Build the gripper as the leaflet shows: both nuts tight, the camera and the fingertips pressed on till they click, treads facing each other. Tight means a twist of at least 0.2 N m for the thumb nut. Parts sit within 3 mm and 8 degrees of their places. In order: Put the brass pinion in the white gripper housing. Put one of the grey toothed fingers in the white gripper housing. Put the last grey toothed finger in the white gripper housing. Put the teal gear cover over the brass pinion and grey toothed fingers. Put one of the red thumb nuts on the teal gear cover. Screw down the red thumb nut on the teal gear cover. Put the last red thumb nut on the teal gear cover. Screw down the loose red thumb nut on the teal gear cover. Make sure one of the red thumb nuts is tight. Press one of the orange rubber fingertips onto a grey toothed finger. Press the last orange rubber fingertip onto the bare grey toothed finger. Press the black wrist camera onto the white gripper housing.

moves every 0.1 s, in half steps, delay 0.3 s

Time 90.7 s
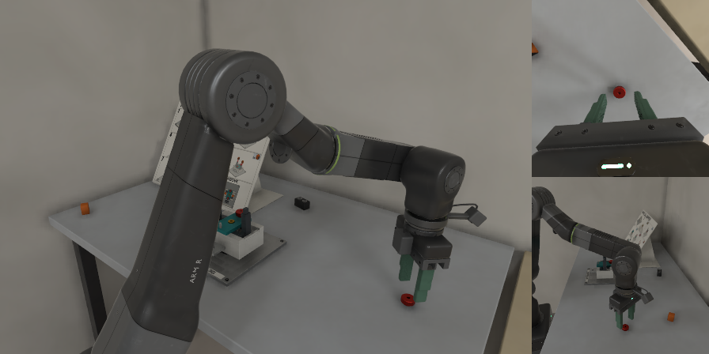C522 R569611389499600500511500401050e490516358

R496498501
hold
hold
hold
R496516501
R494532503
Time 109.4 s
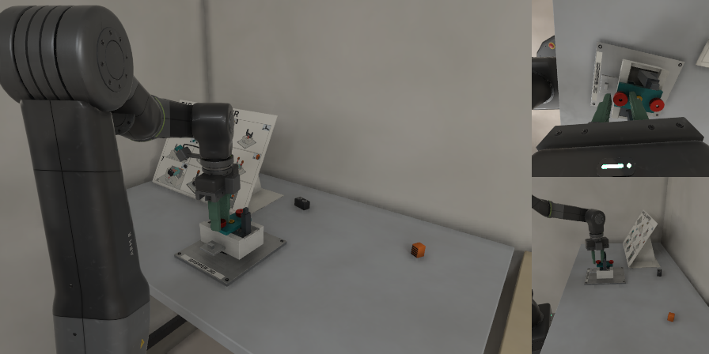C522 R475599428500600500527500596032e450506346

R499498499500392500500
R500498500500392500500
R501500499500400500500
R501500499500438500500
hold
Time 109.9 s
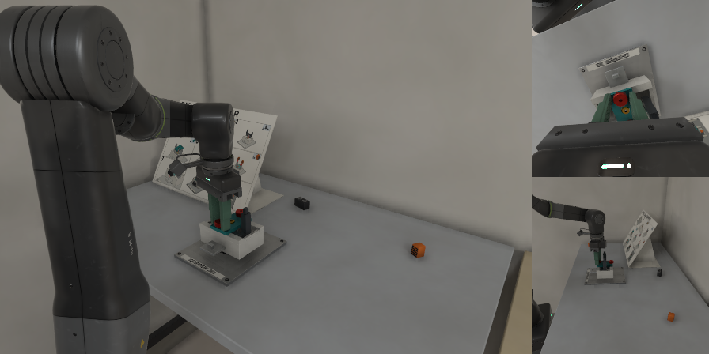C522 R475599428500600500430500572032e450506346

hold
R499500499500500500481
hold
hold
hold
hold
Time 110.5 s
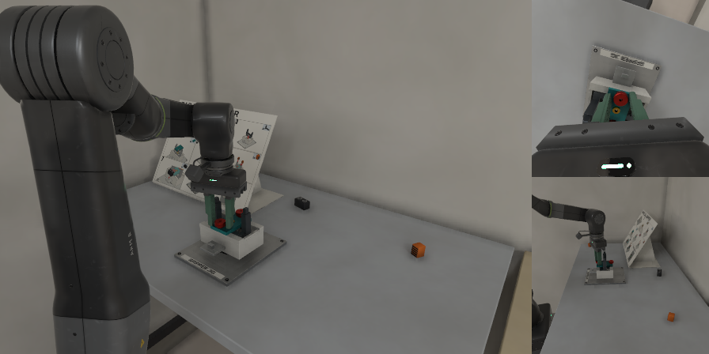C522 R475599428500600500405500531032e450506346

hold
R501498499501508499500
R501498499501546499500
R501500499500588500500
R501500499500606500500
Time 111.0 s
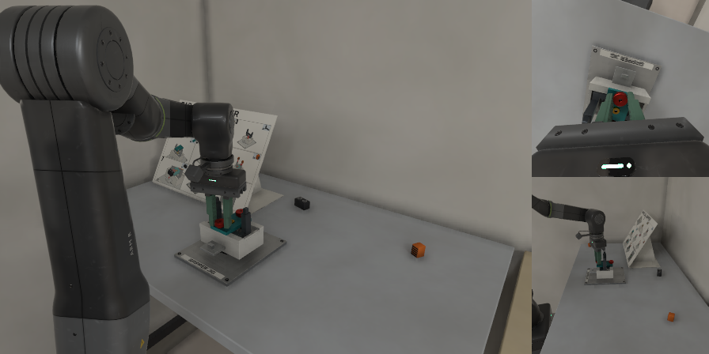C522 R475599428500600500405500532025e450506346

R501500499500608500500
R501500499500608500500
R501500499500608500500
R501500499501608501500
R501500499501608501500
